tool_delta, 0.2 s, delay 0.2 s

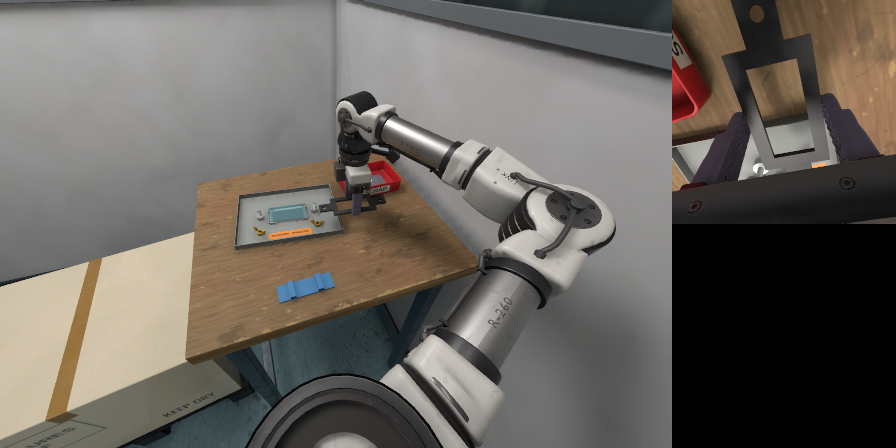R 42 421 502, 1 100 0, 20 0 -98, 61. Base. Head 4 45. Camera 486, 0 71 71, 100 0 0

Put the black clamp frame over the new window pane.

R402469499500500500490 B500500500
